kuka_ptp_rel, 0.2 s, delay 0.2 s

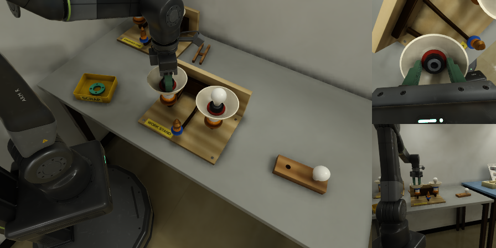R joints -26 15 93 0 71 35, 439 113 158, 0 1 -100, -16 -99 -1, 50. Torso joints 294. Camera 320 -379 661, 20 53 -83, 95 -32 2

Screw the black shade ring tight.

PTP_REL {A1 0.01, A2 -0.15, A3 0.09, A4 -0.11, A5 -0.24, A6 -23.66}
